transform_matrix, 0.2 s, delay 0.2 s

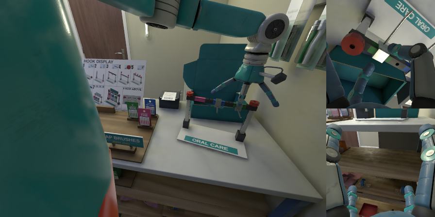R 301 -62 815, 48 88 5, 62 -30 -73, 126, tips 0 -73 123, 72 0 123, 0 72 123, -72 0 123. L 570 254 1030, 1 0 -100, -91 -41 -1, 33, tips 0 23 123, 96 0 108, 0 -23 123, -96 0 108. Base. Head 57 30. Camera 125 76 1225, 47 73 -50, 84 -54 0
right matrix: 0.622 0.619 0.480 0.301 -0.382 -0.295 0.876 -0.062 0.684 -0.728 0.053 0.815; gripper: 0.126; thumb: 0.000 -0.073 0.123; index: 0.072 0.000 0.123; middle: 0.000 0.072 0.123; ring: -0.072 0.000 0.123
left matrix: 0.413 -0.911 0.005 0.570 -0.911 -0.413 0.004 0.254 -0.001 -0.006 -1.000 1.030; gripper: 0.033; thumb: 0.000 0.023 0.123; index: 0.096 0.000 0.108; middle: 0.000 -0.023 0.123; ring: -0.096 0.000 0.108
base: 0.000 0.000 0.000
head: 0.998 0.527

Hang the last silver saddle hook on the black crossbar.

left matrix: 0.413 -0.911 0.005 0.569 -0.911 -0.413 0.004 0.253 -0.002 -0.006 -1.000 1.050; index: 0.097 0.000 0.108
head: 0.996 0.527
